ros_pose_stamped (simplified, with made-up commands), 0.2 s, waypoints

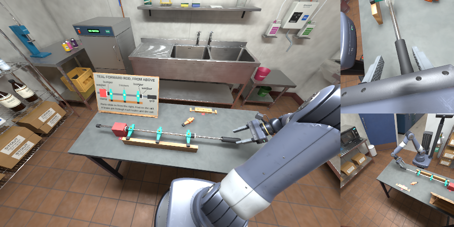R 392 -158 972, -1 71 -70, 100 1 0, 64. Base. Head 8 48. Camera 19 163 1526, 66 9 -74, 14 -99 0
pose: {position: {x: 0.3919, y: -0.1577, z: 0.9724}, orientation: {x: -0.650, y: -0.656, z: -0.270, w: 0.273}}
gripper: {position: 0.0644}
base: {forward: 0.0000, left: 0.0000, turn_left: 0.000}
head: {pan: 0.140, tilt: 0.838}

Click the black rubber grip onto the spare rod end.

pose: {position: {x: 0.3783, y: -0.1660, z: 1.0130}, orientation: {x: -0.649, y: -0.656, z: -0.271, w: 0.274}}
gripper: {position: 0.0801}
base: {forward: 0.0000, left: -0.0001, turn_left: 0.000}
